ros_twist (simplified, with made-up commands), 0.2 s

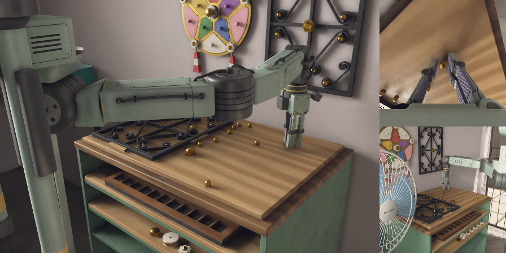R 820 -248 43, 0 0 -100, -56 -83 0, 24. Base. Camera -136 -697 477, 70 62 -36, 66 -75 -2

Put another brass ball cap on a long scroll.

twist: {linear: {x: -0.001, y: 0.000, z: -0.030}, angular: {x: 0.00, y: 0.00, z: 0.00}}
gripper: {position: 0.024}
cmd_vel: {linear: {x: 0.000, y: 0.000}, angular: {z: 0.00}}
